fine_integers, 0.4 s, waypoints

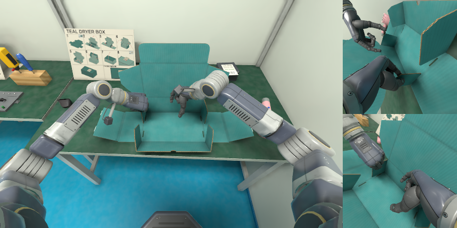R 553 -19 145, -9 26 -96, 92 39 2, 51, tips 15 2 124, 15 92 125, 6 43 74, -10 40 66, -21 39 60. L 586 138 86, 44 -1 -90, 3 100 0, 0, tips 15 -37 124, 17 -50 125, 7 -45 63, -10 -43 56, -22 -42 51. Base. Head 0 50. Camera 110 1 636, 64 0 -77, 0 -100 0
55293,-1856,14485,-15991,-24331,-2480,5079,1476,161,12427,1485,9174,12499,595,4306,7410,-951,3973,6591,-2122,3907,5962,58566,13807,8590,417,26849,-62,0,1466,-3722,12367,1688,-4964,12499,666,-4539,6262,-1027,-4291,5558,-2183,-4176,5058,0,0,0,-4,8787

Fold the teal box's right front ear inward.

54708,-7380,16178,-17504,-21400,-4440,5078,1431,100,12436,1480,9209,12515,596,4307,7420,-952,3973,6601,-2097,3907,5998,58683,13810,8059,442,26894,-9,0,1803,-5240,11853,1995,-3390,11807,668,-4501,6281,-1063,-4240,5592,-2143,-4173,5065,2,9,0,-32,8787
